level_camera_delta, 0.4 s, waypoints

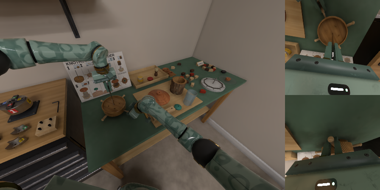R -89 525 373, -57 77 30, -46 1 -89, 12. L -198 366 427, 0 100 0, -90 0 -44, 8. Base. Camera 554, 0 70 72, 100 0 0

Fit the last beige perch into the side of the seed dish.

R477499510500499500488 L500501500500500499492 B500500500
